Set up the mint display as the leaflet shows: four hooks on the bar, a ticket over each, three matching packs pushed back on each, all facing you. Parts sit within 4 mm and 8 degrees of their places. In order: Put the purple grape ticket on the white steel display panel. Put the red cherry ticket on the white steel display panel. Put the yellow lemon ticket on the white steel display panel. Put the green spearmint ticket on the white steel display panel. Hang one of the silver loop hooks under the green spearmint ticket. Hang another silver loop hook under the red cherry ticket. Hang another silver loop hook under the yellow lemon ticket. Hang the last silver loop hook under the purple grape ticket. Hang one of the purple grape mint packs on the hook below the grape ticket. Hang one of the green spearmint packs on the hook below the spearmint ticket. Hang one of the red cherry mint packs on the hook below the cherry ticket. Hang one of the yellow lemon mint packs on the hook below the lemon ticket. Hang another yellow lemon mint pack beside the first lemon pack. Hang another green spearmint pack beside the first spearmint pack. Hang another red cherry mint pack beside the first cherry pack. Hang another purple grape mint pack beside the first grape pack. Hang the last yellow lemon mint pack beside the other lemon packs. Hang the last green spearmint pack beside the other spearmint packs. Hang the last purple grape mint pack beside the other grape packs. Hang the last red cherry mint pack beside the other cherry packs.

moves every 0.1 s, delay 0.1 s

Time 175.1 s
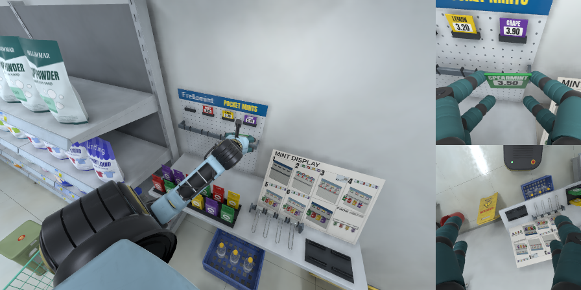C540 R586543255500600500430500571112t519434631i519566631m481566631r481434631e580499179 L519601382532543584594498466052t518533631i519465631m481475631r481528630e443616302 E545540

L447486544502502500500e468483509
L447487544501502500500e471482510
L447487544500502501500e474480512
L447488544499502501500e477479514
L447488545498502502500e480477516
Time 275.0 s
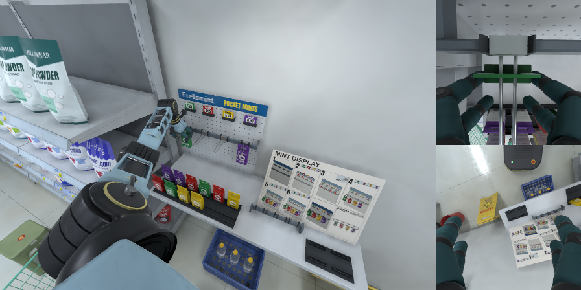C540 R586543255500600500430500571112t519434631i519566631m481566631r481434631e581499179 L453634425513595528590500457052t519533631i519465631m481472631r481528631e442585333 E545540

Lr500501500
Lm500499500
Li500507500m500501500r500499500
Lt500496500
Lm500502500
L500498497m500501500
Lt500496499
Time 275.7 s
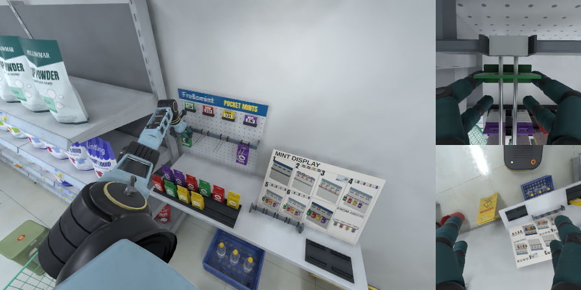C540 R586543255500600500430500571112t519434631i519566631m481566631r481434631e581499179 L453634425513595528590500457052t519533632i519465632m481472631r481528631e442585333 E545540

Li500506499m500499500r500501500
Lt500497499
Li500505499m500498500
Lt500497500r500501500
Li500506499m500499500
Lt500498500i500503500m500501500r500499500
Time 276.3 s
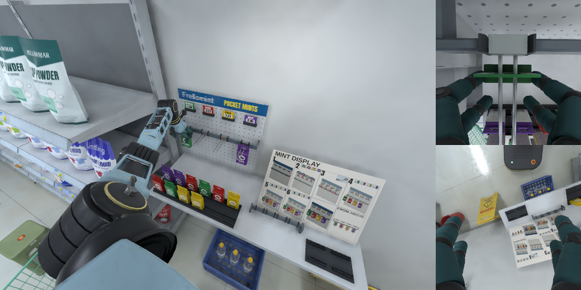C540 R586543255500600500430500571112t519434631i519566631m481566631r481434631e581499179 L453634425513595528590500457052t519533631i519465631m481471631r481529631e442586333 E545540

Lt500500499i500500501m500501500r500499500
Lt500502500i500498500m500498500r500502500
Lt500504500i500496500m500495500r500505500
Lt500506500i500494499m500491500r500510500
Lt500504500i500496499
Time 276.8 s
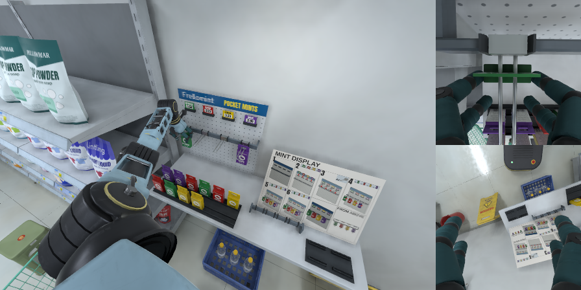C540 R586543255500600500430500571112t519434631i519566631m481566631r481434631e581499179 L453634425513595528590500457058t519536631i519462631m481468631r481531631e442586333 E545540

Lt500502500i500500499m500494500
Li500502500
hold
hold
L497498492
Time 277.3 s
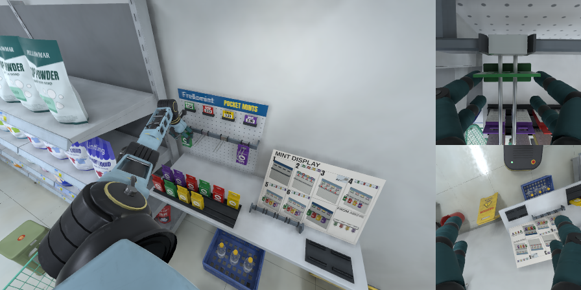C540 R586543255500600500430500571112t519434631i519566631m481566631r481434631e581499179 L453634425513595528590500457062t519539631i519461631m481462631r481538631e442586333 E545540

L493497483
L486497469
L480498455
L475500444
L471502438
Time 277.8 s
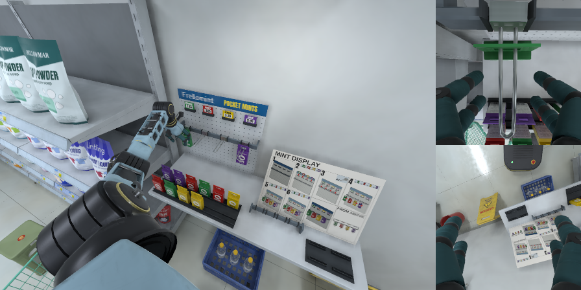C540 R586543255500600500430500571112t519434631i519566631m481566631r481434631e581499179 L449633415513595529590500457062t519539631i519461631m481461631r481538631e429594321 E545540

L468508438e466524447
L465517442
L463526446
L461532449
L461535451
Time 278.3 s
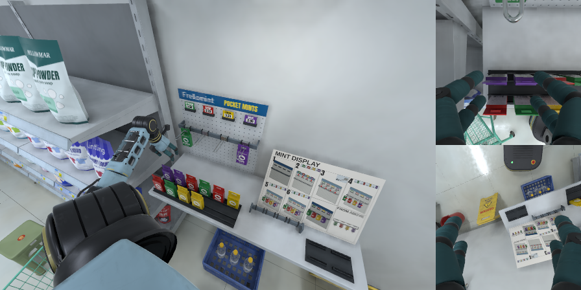C540 R586543255500600500430500571112t519434631i519566631m481566631r481434631e581499179 L435639392514595529590500457062t519539631i519461631m481461631r481538631e418604299 E545540

L461536452
L464534455
L468530460
L476522470
L486513482
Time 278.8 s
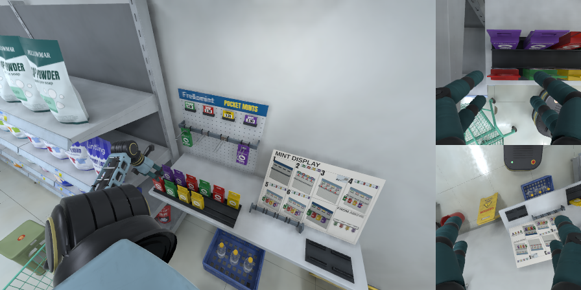C540 R586543255500600500430500571112t519434631i519566631m481566631r481434631e581499180 L420653374514595528590500457062t519539631i519461631m481461631r481538631e417609281 E545540

hold
hold
hold
hold
hold
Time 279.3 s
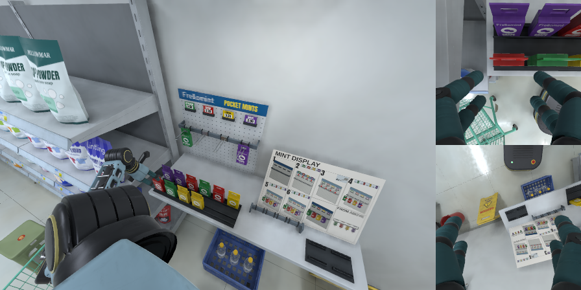C540 R586543255500600500430500571112t519434631i519566631m481566631r481434631e581499179 L418656371513595528590500457062t519539631i519461631m481461631r481538631e417609279 E545540

L500499498
L501504500
L502513502
L504522505
L504527507
L504529508e505502509
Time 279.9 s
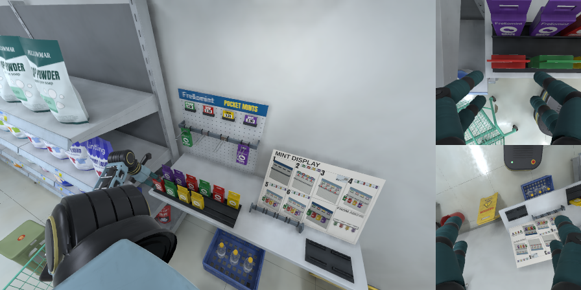C540 R586543255500600500430500571112t519434631i519566631m481566631r481434631e581499180 L419662372513595528590500457062t519539631i519461631m481461631r481538631e418610281 E545540

L504529508
L503523506
L502514503
hold
hold
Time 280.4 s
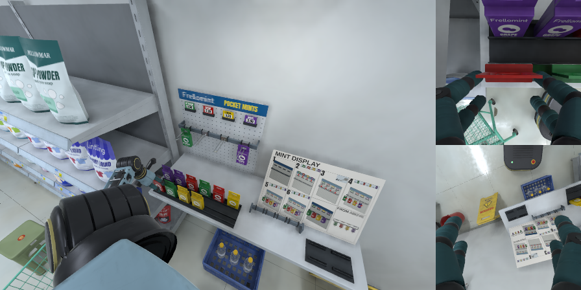C540 R586544255500600500430500571112t519434631i519566631m481566631r481434631e581499179 L420671375513595528590500457062t519539631i519461631m481461631r481538631e420611284 E545540

hold
hold
Lt500495500i500505500m500505500r500495500
hold
Lt500495500i500505500m500505500
Lt500498500i500503500m500503500r500497500
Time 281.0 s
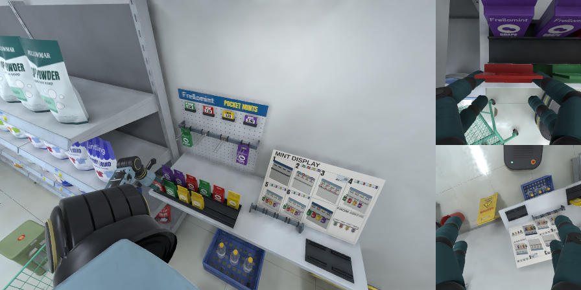C540 R586544255500600500430500571112t519434631i519566631m481566631r481434631e581499179 L420671375513595528590500457054t519535631i519465631m481465631r481534631e420611284 E545540

Lt500491499i500514498m500514498r500486498
Lt500484497i500525495m500523495r500476495
L500493499t500483496i500526493m500523494r500477494
L500482499t500484497i500523495m500514497r500486497
L500467499t500488498i500518497m500500501r500501501
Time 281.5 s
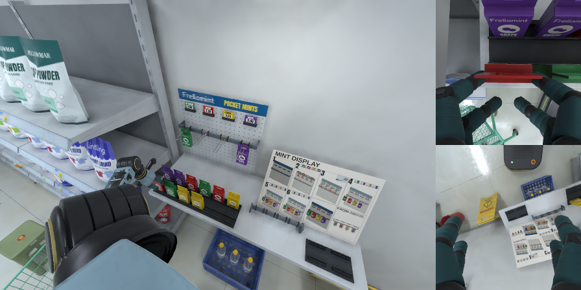C540 R586544255500600500430500571112t519434631i519566631m481566631r481434631e581499179 L420669375513595528590500457050t519532631i519467631m481488626r481511626e420610284 E545540

L500452498t500491499i500514498m500491503r500509503
L500441498t500493499i500511498m500488503r500512503
L500433499t500495500i500509499m500489503r500510503
L506433501t500496500i500507499m500492502r500508502
L515436504i500507499m500494501r500506501
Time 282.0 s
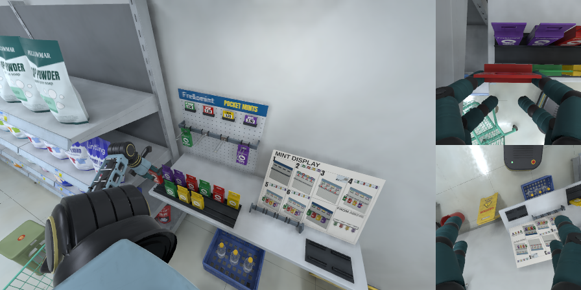C540 R586544255500600500430500571112t519434631i519566631m481566631r481434631e581499180 L420646375513595528590500457051t519533631i519466631m481476630r481523630e415607284 E545540

L530450508t500496500i500506500m500495501r500505501
L547470513i500505500e502494525
L560486517t500497500r500503501e507497529
L566494519i500505499m500498500r500502500e511498532
L568496520e515498534
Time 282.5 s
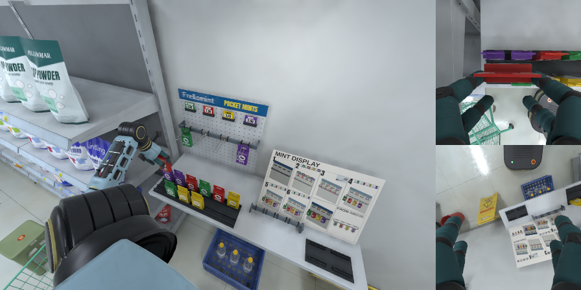C540 R586543255500600500430500571112t519434631i519566631m481566631r481434631e581499179 L439634381513595528590500457052t519533631i519465632m481471631r481528631e417605295 E545540

L568497520e518497536
L564497518e519496535
L556498516t500496500i500506500m500501500r500499500
L542498511i500507500m500502500r500498500
L524498506t500495499i500508499
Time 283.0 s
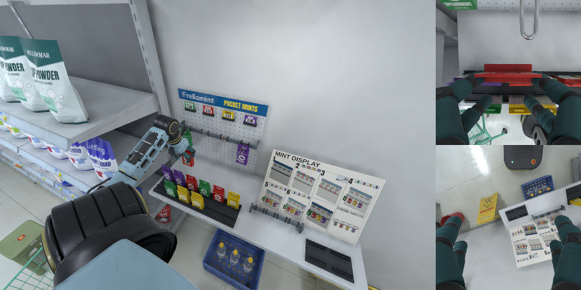C540 R586543255500600500430500571112t519434631i519566631m481566631r481434631e581499179 L464633388512595527590501457052t519533632i519465632m481471631r481528631e424603308 E545540

Lt500496499i500507499
Li500506499r500501500
Lt500497500m500499500
Li500505499
Lm500498500r500501500
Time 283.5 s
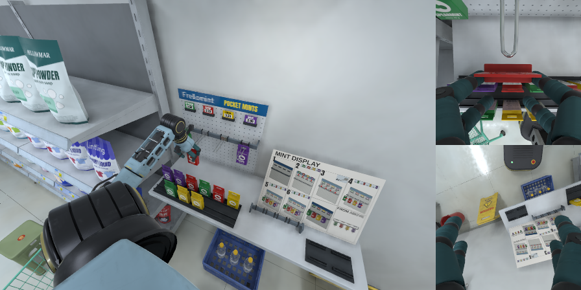C540 R586543255500600500430500571112t519434631i519566631m481566631r481434631e581499179 L467633389513595528590500457052t519534631i519465631m481472631r481528631e425603309 E545540

Lr500501500
L501499499m500499500
L501499499
Li500507500m500501500r500499500
Lt500495500m500502500r500498500
Lt500495499i500507499
hold
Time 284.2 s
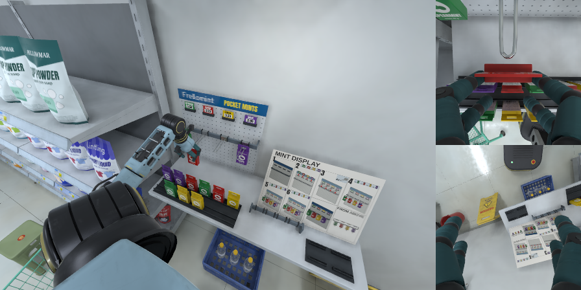C540 R586543255500600500430500571112t519434631i519566631m481566631r481434631e581499179 L467633389513595528590500457052t519533632i519465632m481471631r481528631e425603309 E545540

Lt500496499i500506499m500500499r500501500
L500499499t500497500i500505500m500499500
L503499504m500498500r500502500
L505499510
L508499517
L511500522
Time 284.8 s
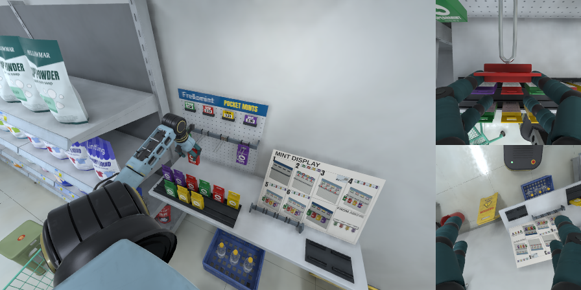C540 R586543255500600500430500571112t519434631i519566631m481566631r481434631e581499179 L468633392513595528590500457052t519533632i519465632m481471631r481529631e427602312 E545540

L515500530i500506499
L518499536m500501500r500499500
L520498541i500507499
L520496541t500496499
L515496531
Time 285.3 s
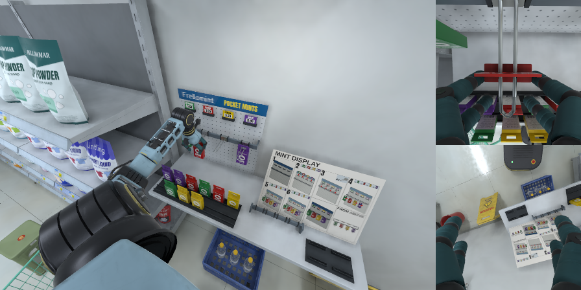C540 R586543255500600500430500571112t519434631i519566631m481566631r481434631e581499179 L475634406513595527590500457052t519533632i519465631m481471631r481529631e438596324 E545540

L510496520i500506499
L505499508t500497500
L502502502i500505499m500499500
Lr500501500
Li500506499
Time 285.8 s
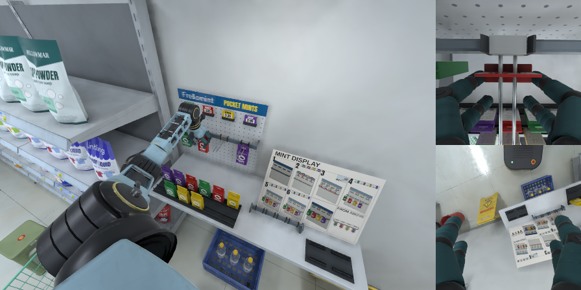C540 R586543255500600500430500571112t519434631i519566631m481566631r481434631e580499179 L478634413513595528590500457052t519534631i519465631m481471631r481528631e442594328 E545540

Lt500496499m500501500r500499500
hold
Li500507500
hold
hold
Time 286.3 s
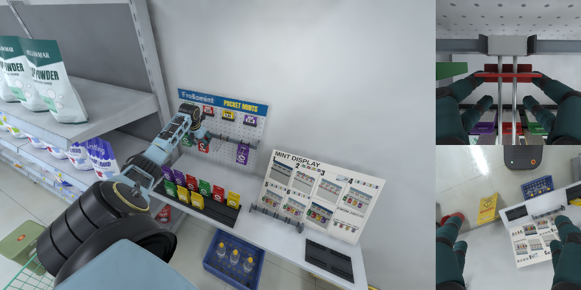C540 R586543255500600500430500571112t519434631i519566631m481566631r481434631e580499179 L478634413513595528590500457052t519533631i519465631m481472631r481528631e442594328 E545540

Li500506499
L499498498r500501500
Lm500499500
Li500505499
Lt500497500
Li500506500
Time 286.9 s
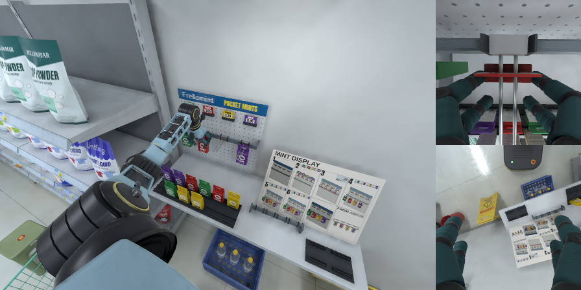C540 R586543255500600500430500571112t519434631i519566631m481566631r481434631e580499179 L478634413513595528590500457052t519533631i519465631m481471631r481528631e442594328 E545540

Lt500496500m500501500r500499500
Li500507500m500502500
Lt500498500i500504500m500501500
Lt500501500i500500499m500499500r500501500
Lt500503500i500498500m500497500r500503500
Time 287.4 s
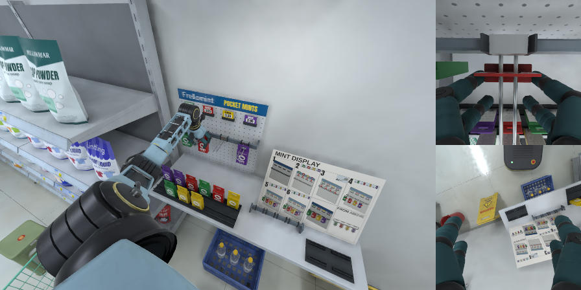C540 R586543255500600500430500571112t519434631i519566631m481566631r481434631e580499179 L478634413513595528590500457053t519534631i519465632m481472631r481528631e442594328 E545540

Lt500504500i500496500m500494500r500505500
Lt500506500i500494500m500490500r500510500
Lt500503500i500496500
Li500499499
Li500501500
